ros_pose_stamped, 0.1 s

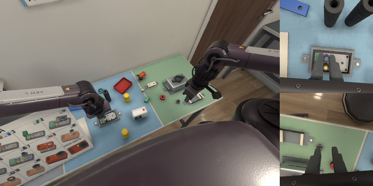R 305 -403 151, 0 0 -100, -26 97 0, 22. L 465 36 74, 29 0 -96, 1 -100 0, 10. Base. Camera 119 -33 716, 49 -23 -84, -43 -90 0
right_pose: {position: {x: 0.3045, y: -0.4029, z: 0.1514}, orientation: {x: 0.130, y: -0.992, z: 0.002, w: 0.003}}
right_gripper: {position: 0.0215}
left_pose: {position: {x: 0.4646, y: 0.0357, z: 0.0738}, orientation: {x: -0.989, y: -0.003, z: -0.148, w: 0.002}}
left_gripper: {position: 0.0102}
base: {forward: 0.0000, left: 0.0000, turn_left: 0.000}

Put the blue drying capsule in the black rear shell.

right_pose: {position: {x: 0.3041, y: -0.4031, z: 0.1510}, orientation: {x: 0.129, y: -0.992, z: 0.001, w: 0.003}}
left_pose: {position: {x: 0.4606, y: 0.0351, z: 0.0558}, orientation: {x: -0.989, y: -0.002, z: -0.149, w: 0.001}}
left_gripper: {position: 0.0056}
